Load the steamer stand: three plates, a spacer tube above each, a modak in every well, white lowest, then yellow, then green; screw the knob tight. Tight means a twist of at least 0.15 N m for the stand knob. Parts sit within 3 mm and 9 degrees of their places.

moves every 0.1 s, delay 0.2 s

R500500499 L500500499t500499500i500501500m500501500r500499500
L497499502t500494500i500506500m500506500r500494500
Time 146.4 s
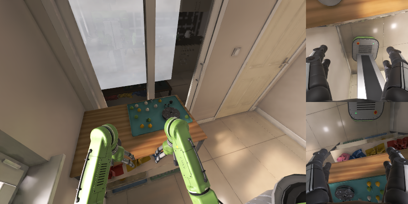C541 R523654316500600500400500492126t518426647i518574647m482574647r482426647e547619248 L455654307500600500600500508126t518574647i518426647m482426647r482574647e449616235 E495541

L492498507501499500500t500488500i500512500m500512500r500488500e501504507
L487497513505496501500t500489500i500511500m500511500r500489500
L482496518509492502500t500491500i500511500m500511500r500489500
L479494520512489502500t500494500i500511500m500511500r500489500
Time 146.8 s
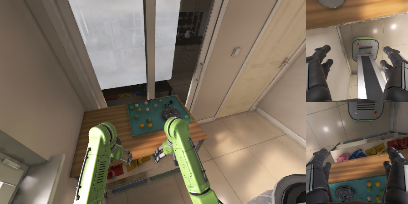C541 R523653316500600500400500492126t518426647i518574647m482574647r482426647e547618249 L453653310500600501600500510113t518564647i518436647m482436647r482564647e449616236 E495541

L478494520514487503500t500495500i500511500m500511500r500489500
L479494519514487504500t500495500i500511500m500511500r500489500
L480494519514487504500t500493500i500511500m500511500r500489500
L480495519514487505500t500492500i500511500m500511500r500489500
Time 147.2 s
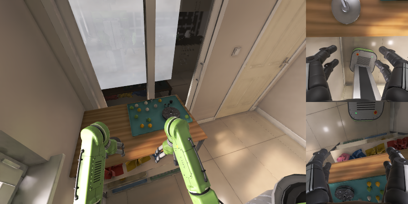C541 R523653316500600500400500492126t518426647i518574647m482574647r482426647e547618248 L444651319495598519596500526091t518556647i518449647m482449647r482551647e450623239 E495541

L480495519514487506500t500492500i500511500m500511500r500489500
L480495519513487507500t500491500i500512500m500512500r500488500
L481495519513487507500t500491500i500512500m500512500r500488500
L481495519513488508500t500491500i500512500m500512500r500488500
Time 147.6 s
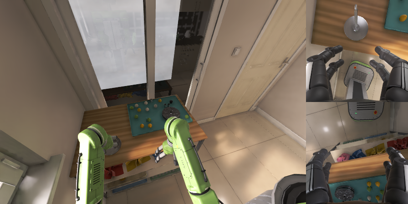C541 R523653316500600500400500492126t518426647i518574647m482574647r482426647e547618248 L435649328483592536589500545068t518546647i518462647m482462647r482538647e449631240 E495541

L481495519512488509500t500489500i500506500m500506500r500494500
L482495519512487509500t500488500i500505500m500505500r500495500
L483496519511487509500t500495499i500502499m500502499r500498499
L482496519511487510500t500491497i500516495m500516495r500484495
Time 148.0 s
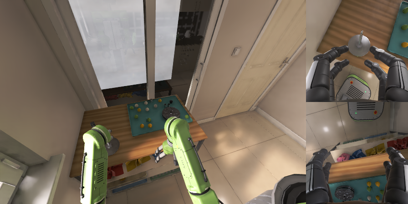C541 R523653316500600500400500492126t518426647i518574647m482574647r482426647e547618248 L426646337465581546579500561043t518533647i518474647m482474647r482526647e449635243 E495541

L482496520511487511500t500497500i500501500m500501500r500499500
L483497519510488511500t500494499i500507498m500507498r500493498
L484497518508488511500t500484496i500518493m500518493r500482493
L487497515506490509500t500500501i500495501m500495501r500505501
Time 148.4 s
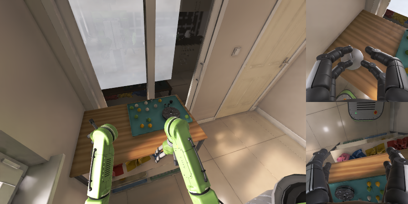C541 R523653316500600500400500492126t518426647i518574647m482574647r482426647e547618248 L417645347445567549566500575027t518525646i518481645m482481645r482519645e450638247 E495541

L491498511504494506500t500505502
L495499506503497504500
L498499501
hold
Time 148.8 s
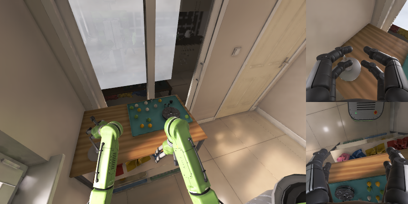C541 R523653316500600500400500492126t518426647i518574647m482574647r482426647e547618248 L411643353432557546556500583027t518523646i518480646m482480646r482520646e450639253 E495541

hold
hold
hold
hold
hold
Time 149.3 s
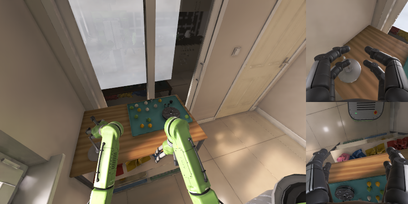C541 R523653316500600500400500492126t518426647i518574647m482574647r482426647e547618248 L411643353431556546556500583031t518524646i518477646m482477646r482523646e450639253 E495541

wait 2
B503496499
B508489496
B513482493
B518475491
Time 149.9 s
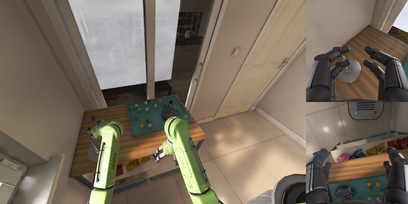C541 R523653316500600500400500492126t518426647i518574647m482574647r482426647e547618249 L412643353431556547556500583031t518524646i518477646m482477646r482523646e451639254 E495541

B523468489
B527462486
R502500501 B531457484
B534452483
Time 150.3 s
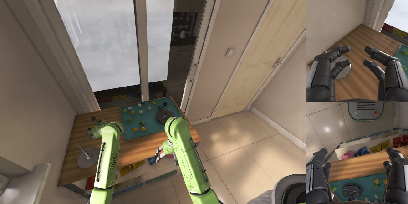C541 R523653316500600500400500492126t518426647i518574647m482574647r482426647e546619247 L412643353431556547556500583031t518524646i518477646m482477646r482523646e449639252 E495541

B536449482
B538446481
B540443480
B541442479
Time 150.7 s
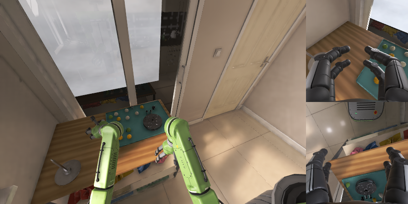C541 R523653316500600500400500492126t518426647i518574647m482574647r482426647e545618246 L411643353431556546556500583031t518524646i518477646m482477646r482523646e448639251 E495541

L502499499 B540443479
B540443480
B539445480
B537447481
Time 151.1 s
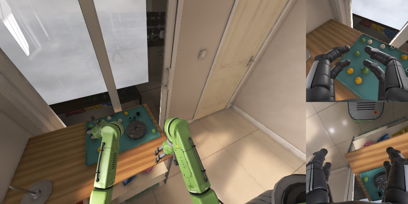C541 R523653316500600500400500492126t518426647i518574647m482574647r482426647e544618246 L411643353431556546556500583031t518524646i518477646m482477646r482523646e447639250 E495541

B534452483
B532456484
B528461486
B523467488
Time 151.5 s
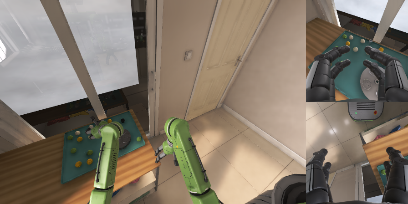C541 R522653315500600500400500492126t518426647i518574647m482574647r482426647e544618246 L411643352431556546556500583031t518524646i518477646m482477646r482523646e447639250 E495541

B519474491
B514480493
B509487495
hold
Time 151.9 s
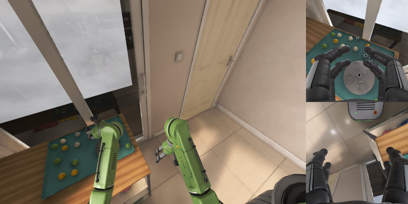C541 R522653315500600500400500492126t518426647i518574647m482574647r482426647e545618246 L411643352431556546556500583031t518524646i518477646m482477646r482523646e448639251 E495541

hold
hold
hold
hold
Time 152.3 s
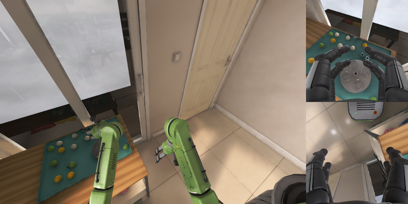C541 R522653315500600500400500492126t518426647i518574647m482574647r482426647e547618248 L411643352431556546556500583031t518524646i518477646m482477646r482523646e450639252 E495541

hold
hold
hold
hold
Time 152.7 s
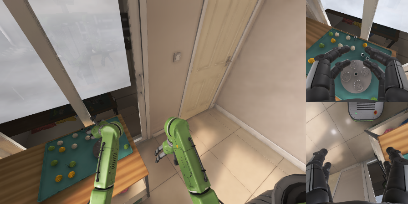C541 R523653316500600500400500492126t518426647i518574647m482574647r482426647e547618248 L411643353431556546556500583031t518524646i518477646m482477646r482523646e450639253 E495541

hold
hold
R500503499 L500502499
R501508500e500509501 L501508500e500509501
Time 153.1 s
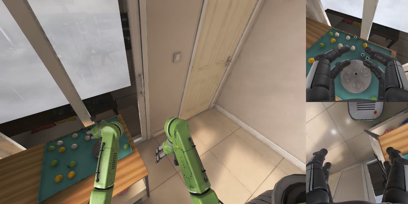C541 R523653316500600500400500492126t518426647i518574647m482574647r482426647e547618248 L411643353431556546556500583031t518524646i518477646m482477646r482523646e451639253 E495541

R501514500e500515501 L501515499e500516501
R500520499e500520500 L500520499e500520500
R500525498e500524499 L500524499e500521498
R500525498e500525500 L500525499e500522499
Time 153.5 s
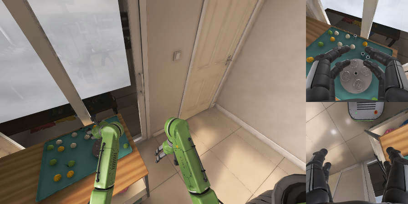C541 R523654316500600500400500492126t518426647i518574647m482574647r482426647e547618248 L411644353431556546556500583031t518524646i518477646m482477646r482523646e450638253 E495541

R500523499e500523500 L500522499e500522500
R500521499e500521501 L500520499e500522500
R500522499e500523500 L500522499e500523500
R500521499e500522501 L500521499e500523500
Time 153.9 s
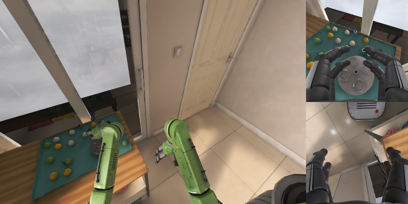C541 R523655316500600500400500492126t518426647i518574647m482574647r482426647e547618248 L411645353431556546556500583031t518524646i518477646m482477646r482523646e450638253 E495541

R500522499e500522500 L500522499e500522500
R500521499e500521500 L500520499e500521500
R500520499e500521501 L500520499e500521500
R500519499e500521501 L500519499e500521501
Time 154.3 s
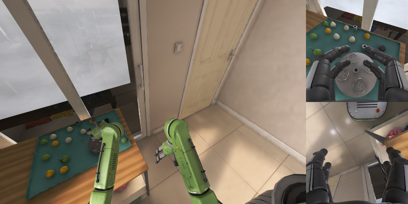C541 R523655316500600500400500492126t518426647i518574647m482574647r482426647e547619248 L411645353431556546556500583031t518524646i518477646m482477646r482523646e450638252 E495541

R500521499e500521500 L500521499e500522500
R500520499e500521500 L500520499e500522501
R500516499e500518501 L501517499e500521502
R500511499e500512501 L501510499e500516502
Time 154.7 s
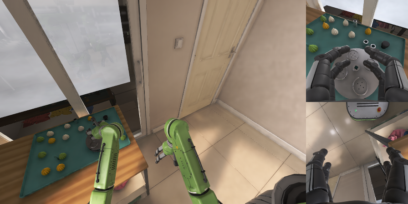C541 R523655316500600500400500492126t518426647i518574647m482574647r482426647e547619248 L411645353431556546556500583031t518524646i518477646m482477646r482523646e450638253 E495541

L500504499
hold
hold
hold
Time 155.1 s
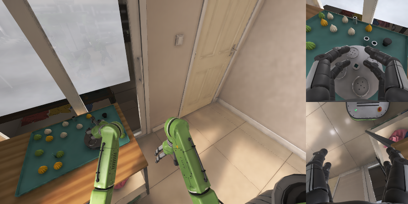C541 R523653316500600500400500492126t518426647i518574647m482574647r482426647e547619248 L411643353431556547556500583031t518524646i518477646m482477646r482523646e450640253 E495541

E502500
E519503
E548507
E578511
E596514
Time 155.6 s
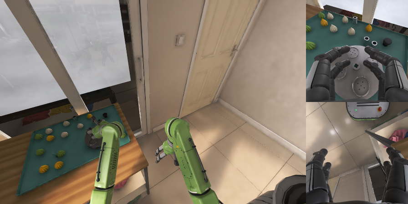C541 R524654315500600500400500493126t518426647i518574647m482574647r482426647e547619247 L413644354432556548557500582031t518524646i518477646m482477646r482523646e451640254 E496542

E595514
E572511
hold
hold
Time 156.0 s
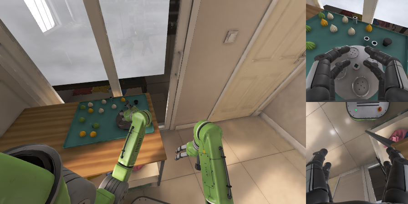C544 R553652302500600500404500529126t518426647i518574647m482574647r482426647e551618230 L463643377453556568582500557031t518524646i518477646m482477646r482523646e463638270 E517545

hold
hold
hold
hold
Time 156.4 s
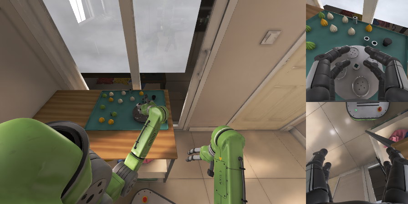C545 R563652294500600500409500542126t518426647i518574647m482574647r482426647e550617223 L484642382463556574590500544031t518524646i518477646m482477646r482523646e469638275 E525546

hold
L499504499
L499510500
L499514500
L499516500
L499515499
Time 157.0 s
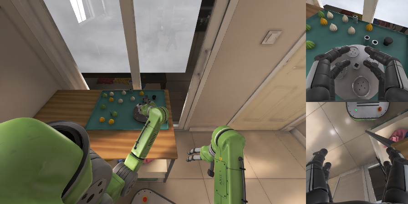C545 R563652294500600500409500542126t518426647i518574647m482574647r482426647e550617223 L484644382463556574590500544031t518524646i518477646m482477646r482523646e468639275 E525546

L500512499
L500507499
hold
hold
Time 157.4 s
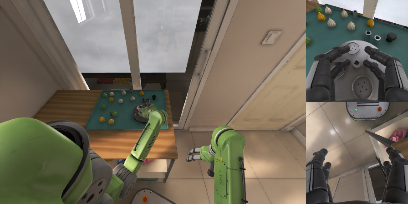C545 R563652294500600500409500542126t518426647i518574647m482574647r482426647e550617223 L484651382463556574590500544031t518524646i518477646m482477646r482523646e467640273 E525546

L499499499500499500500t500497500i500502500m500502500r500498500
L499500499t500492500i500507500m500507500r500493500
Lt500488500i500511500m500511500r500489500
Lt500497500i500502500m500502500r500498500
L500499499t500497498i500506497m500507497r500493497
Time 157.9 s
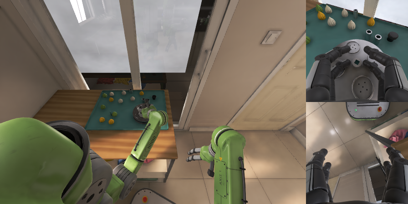C545 R563652294500600500409500542126t518426647i518574647m482574647r482426647e550617223 L484652382463556574589500545026t518520647i518479646m482479646r482521646e467640273 E525546

Lt500492496i500513494m500516493r500484493
Lt500485492i500523489m500525488r500475488
Lm500525488r500475488
Lt500493496i500511494
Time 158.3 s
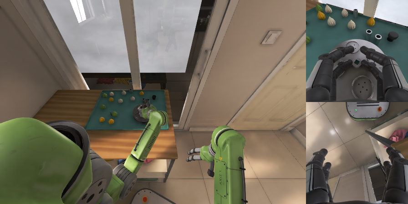C545 R563652294500600500409500542126t518426647i518574647m482574647r482426647e550617223 L484652382463556574589500545007t518512645i518489644m482483646r482517646e467640273 E525546

Li500510495
hold
L499495499
L499488499500499500500
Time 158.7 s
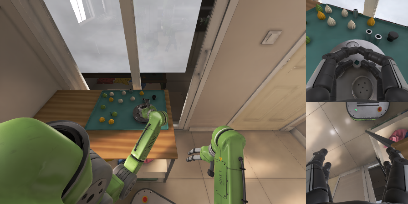C545 R563652294500600500409500542126t518426647i518574647m482574647r482426647e550617223 L484652382463556574589500545000t518507642i518496641m482483645r482517645e467640273 E525546

L492480502500495500500
L481474507500490500500
L469473509500485500500
L460478506500482500500
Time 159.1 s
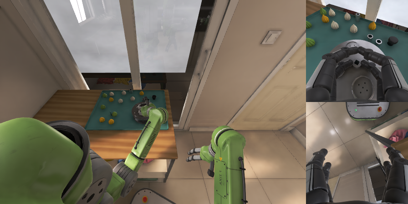C545 R563652294500600500409500542126t518426647i518574647m482574647r482426647e550617223 L481646383459556572587500549000t518507642i518496641m482483645r482517645e468639275 E525546

L453482501500481500500
L450484497500481500500
L448485492500482500500
L448486489500482500500
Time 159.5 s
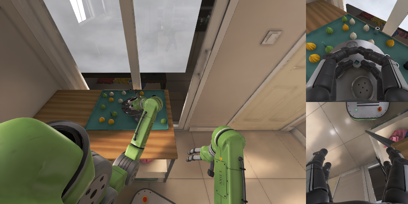C546 R563652294500600500409500542126t518426647i518574647m482574647r482426647e550617223 L463637384442556559571500570000t518507642i518496641m482483645r482517645e470635283 E525546

L448487487500482500500
L448487486500483501500
L449487483500484501500
L449487481500484500500
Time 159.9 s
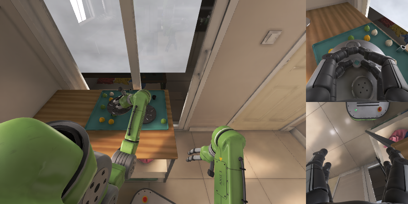C545 R563652294500600500409500542126t518426647i518574647m482574647r482426647e550617223 L440632380429556543551499586000t518507642i518496641m482483645r482517645e467633287 E525546

L451487479500484500500
L451487477500483501500
L452487475499484501500
L453487474499484500500
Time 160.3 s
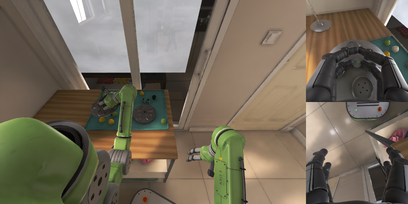C545 R563652294500600500409500542126t518426647i518574647m482574647r482426647e550617223 L418626371421556525530499595000t518507642i518496641m482483645r482517645e463631289 E525546

L453487473500483500500
L453486474500483501500
L452487476500483501500
L451486478500482500500
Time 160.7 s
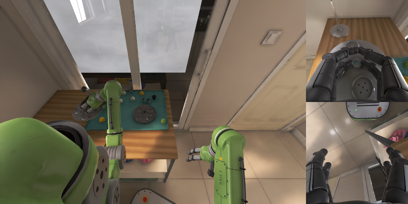C545 R563652294500600500409500542126t518426647i518574647m482574647r482426647e550617223 L397621360418556505506500600000t518507642i518496641m482483645r482517645e457628292 E525546

L450485480500482500500
L449485482500482501500
L449485484500482501500
L449485485500482500500
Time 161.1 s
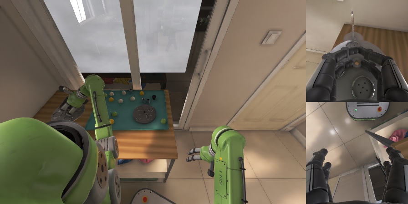C545 R563652294500600500409500542126t518426647i518574647m482574647r482426647e550617223 L376616351419556483480500598000t518507642i518496641m482483645r482517645e449623299 E525546

L449485485500482500500
L448484484500483501500
L448486484500486501500
L448488484501490501500
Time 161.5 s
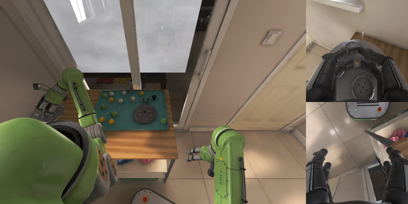C546 R563652294500600500409500542126t518426647i518574647m482574647r482426647e551617223 L354610344427556461454501589000t518507642i518496641m482483645r482517645e435613308 E525546

L449492485501494501500
L452497485
L461501487
L473502491
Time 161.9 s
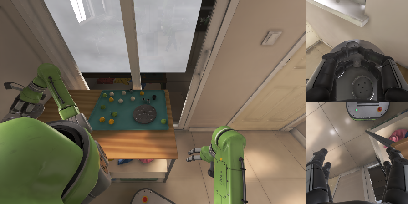C546 R563652294500600500409500542126t518426647i518574647m482574647r482426647e551617223 L332606337433556451441501581000t518507642i518496641m482483645r482517645e420602313 E525546

L486501496
L495500498
L500499499
hold
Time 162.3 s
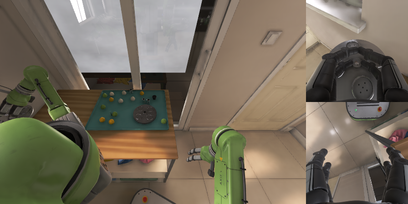C546 R563652294500600500409500542126t518426647i518574647m482574647r482426647e551617223 L321607334433556451442500581000t518507642i518496641m482483645r482517645e413600312 E525546

L501499499500500500500
hold
hold
hold
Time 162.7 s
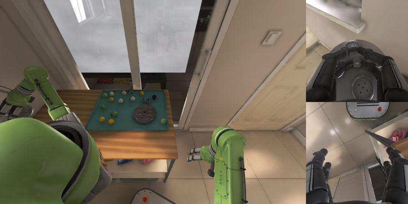C546 R563652294500600500409500542126t518426647i518574647m482574647r482426647e551617223 L321608334433556451442500581000t518507642i518496641m482483645r482517645e413600312 E525546

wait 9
L502498500
hold
L502498500
hold
hold
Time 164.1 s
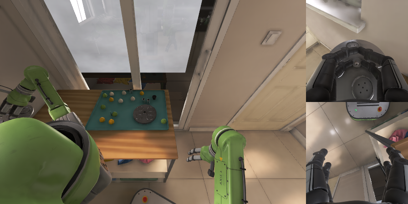C546 R563652294500600500409500542126t518426647i518574647m482574647r482426647e551617223 L322608335433556452442500581000t518507642i518496641m482483645r482517645e413600312 E525546

hold
hold
hold
hold
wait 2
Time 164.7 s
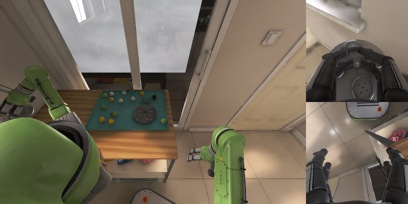C546 R563652294500600500409500542126t518426647i518574647m482574647r482426647e551617223 L322607335433556451442500581000t518507642i518496641m482483645r482517645e413600312 E525546

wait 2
L500500498
L500503497501500500500
L499504497
L499504497
L499503497
L500504498
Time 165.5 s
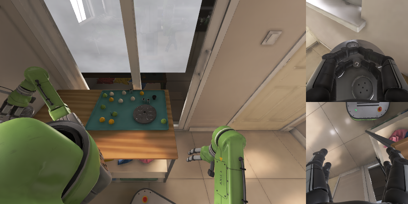C546 R563652294500600500409500542126t518426647i518574647m482574647r482426647e551617223 L321609335433556452442500581000t518507642i518496641m482483645r482517645e413601312 E525546

L500504499
L501504499
L501503498
hold
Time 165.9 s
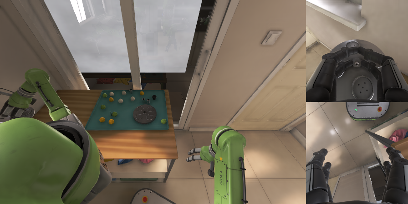C546 R563652294500600500409500542126t518426647i518574647m482574647r482426647e551617223 L321611334433556452442500581000t518507642i518496641m482483645r482517645e413602312 E525546

hold
hold
L501503499
L501507499
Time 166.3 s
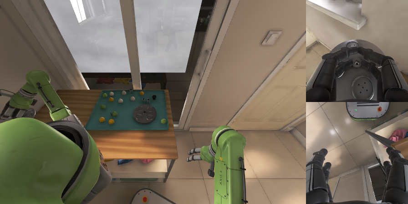C546 R563652294500600500409500542126t518426647i518574647m482574647r482426647e551617223 L321613334433556452442500581000t518507642i518496641m482483645r482517645e413602311 E525546

L501510499
L501512499
L501513499
L501513498
